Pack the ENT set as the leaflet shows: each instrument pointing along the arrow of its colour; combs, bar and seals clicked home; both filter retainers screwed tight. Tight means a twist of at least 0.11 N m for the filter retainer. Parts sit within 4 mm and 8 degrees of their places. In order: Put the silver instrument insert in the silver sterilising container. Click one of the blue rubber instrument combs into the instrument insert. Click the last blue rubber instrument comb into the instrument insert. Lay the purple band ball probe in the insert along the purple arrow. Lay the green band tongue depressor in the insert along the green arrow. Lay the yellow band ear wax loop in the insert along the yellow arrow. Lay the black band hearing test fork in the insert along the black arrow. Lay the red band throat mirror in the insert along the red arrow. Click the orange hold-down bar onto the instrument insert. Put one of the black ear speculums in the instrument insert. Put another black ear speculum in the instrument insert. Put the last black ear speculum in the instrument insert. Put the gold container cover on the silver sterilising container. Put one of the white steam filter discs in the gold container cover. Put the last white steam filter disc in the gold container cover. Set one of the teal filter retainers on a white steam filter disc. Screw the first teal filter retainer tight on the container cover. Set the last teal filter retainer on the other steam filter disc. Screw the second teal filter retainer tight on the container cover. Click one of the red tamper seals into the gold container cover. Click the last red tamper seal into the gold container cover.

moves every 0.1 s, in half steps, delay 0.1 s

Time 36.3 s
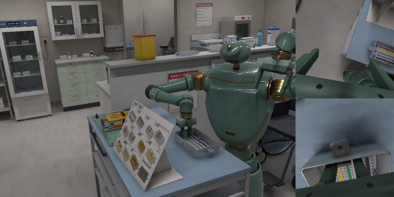C517 R553667591500600501592500539032e505611645 L623576501461589477450500586110e704567513

R500440500
R495430503
R468430523500498500500
R438442545500494500494
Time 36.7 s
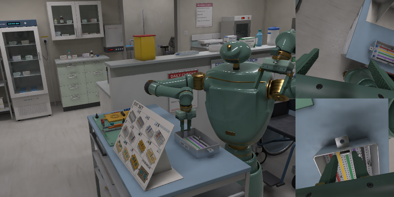C517 R552655591500600501592500539032e504603645 L623576501461589477450500586110e704567513

R414466565500492500500
R403488576500492500500
R402500583501490498500
R404502587502490501500
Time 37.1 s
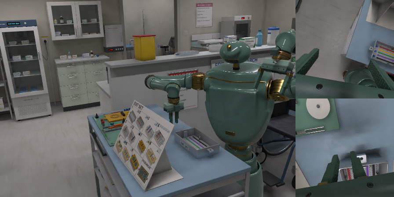C517 R534649605500600500590500544026e505599667 L623576501461589477450500586110e704567513

R407502592502490501500
R414504597500490500500
R420504602500488500500
R425502606502488501500
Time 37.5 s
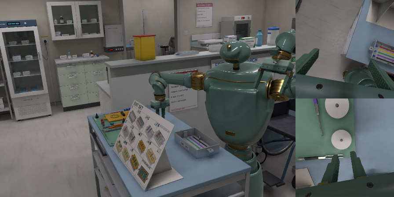C517 R515650623500600499586500551026e515599693 L623576501461589477450500586110e704567513

R432500610502488501500
R438502615500490500500
R444502617500490500500e573498569
R451504618500492500500e567502554
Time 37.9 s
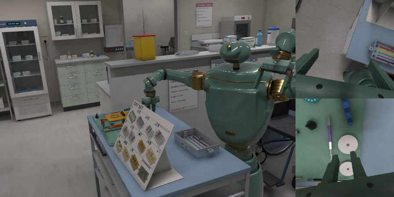C517 R502650646500600499581501558026e529596711 L623576501461589477450500586110e704567513

R456510611500492500500e562508547
R463522604502494501500e550512533
R476536568502496501500
R488544534502498501500
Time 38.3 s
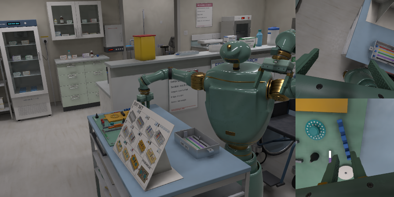C517 R493653668500600499578501562026e542597721 L624576501461589477450500586110e704567513

R495530509
hold
hold
hold
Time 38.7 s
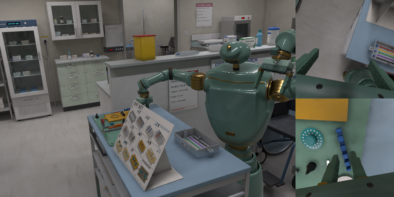C517 R492658670499600499578501563026e544599722 L623576501461589477450500586110e704567513

R500516500
R498532499
R498534499
R500528500
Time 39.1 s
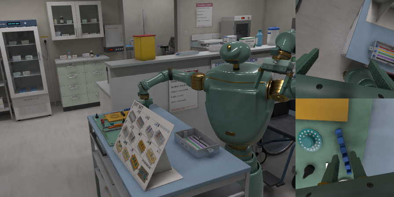C517 R492663670499600499578501563026e543599722 L623576501461589477450500586110e704567513

R502522501
R500514500e498512499
R500506500e498512499
Re500504500
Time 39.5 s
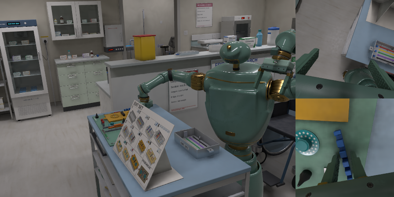C517 R492667670499600499578501563026e543600721 L623576501461589477450500586110e704567513

hold
R500500500500498500474
hold
hold
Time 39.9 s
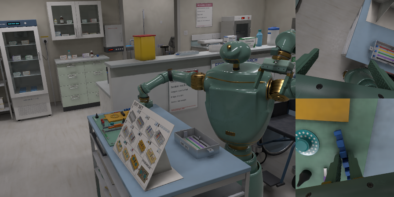C517 R492667670499600499577501563011e543601721 L623576501461589477450500586110e704567513

hold
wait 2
R500474500
R503446497
R509420489500496500500
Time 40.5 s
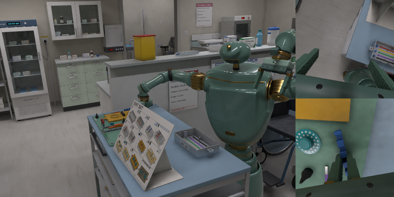C517 R492663670499600499577502563011e543600721 L623576501461589477450500586110e704567513

R517406475500490500500e497482497
R535412451500482500500e486484491
R549426429500476500500e474486484
R559444414501472498500
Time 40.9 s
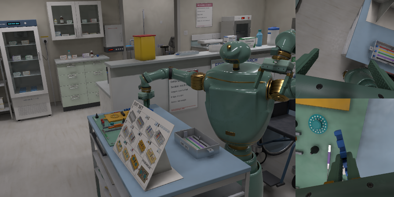C517 R497646663498600499571502570011e542597721 L623576501461589477450500586110e704567513

R563458409500468497500
R565466406500466497500
R565472406498464499500
R567478405498462499500
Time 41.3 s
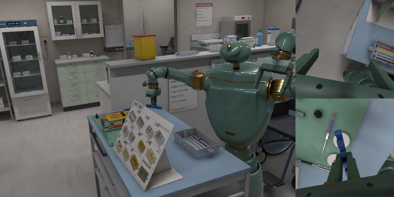C517 R510637644499600499554501584011e533594714 L623576501461589477450500586110e704567513

R567484405498462499500
R568490406500462497500
R568494406500460497500
R567500405500460500500e435518380
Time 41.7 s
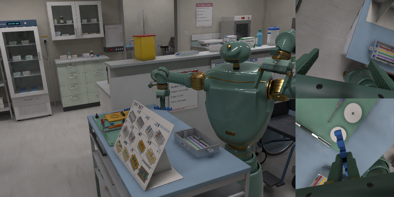C517 R523634625500600499529501596011e518596698 L623576501461589477450500586110e704567513

R565506406499462502500e448516370
R567512408500462500500e459514369
R567518408498462499500e473520368
R567524408498464499500e486522368
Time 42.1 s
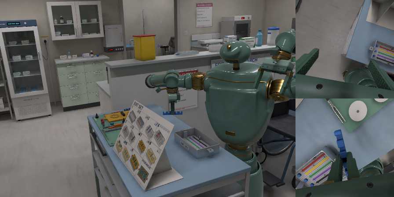C517 R537636605500600500501500600011e506600671 L623576501461589477450500586110e704567513

R566530409498466499500e499532371
R566536409498466499500
R564542411498468499500
R562546417499474502500
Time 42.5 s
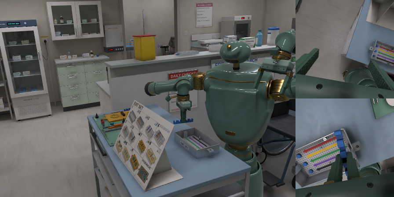C517 R550643586501600500476500597011e505605643 L623576501461589477450500586110e704567513

R557548423497478500500
R542546441497484500500
R526540462498488499500e526548462
R512524482
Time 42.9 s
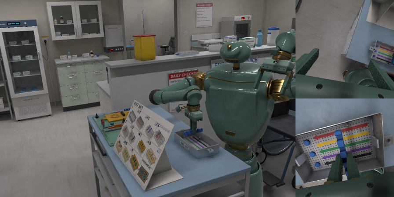C517 R561652572500600500463500593011e511614624 L623576501461589477450500586110e704567513

hold
R500500500
hold
R500504500
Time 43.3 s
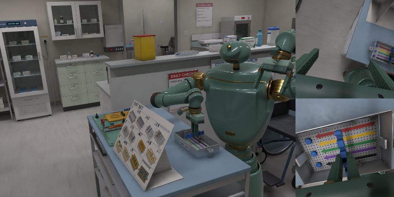C517 R562654570501600499461501592011e513618622 L623576501461589477450500586110e704567513

R497520500
R497536500
R497542500499500502500
R500538500
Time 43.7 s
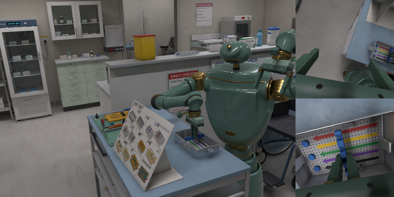C517 R561659570501600499461501592011e514621623 L623576501461589477450500586110e704567513

R502530501
R502522501
R500516500
R500512500
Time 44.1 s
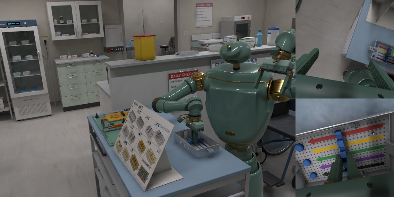C517 R561665570500600499461501592011e515627624 L623576501461589477450500586110e704567513

hold
hold
hold
R500494500
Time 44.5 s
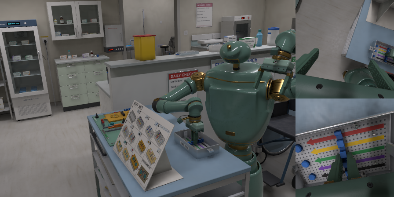C517 R561666570500600499461501592011e515628624 L623576501461589477450500586110e704567513

R502478501
R502464501e495476493
R500456500
R500450500
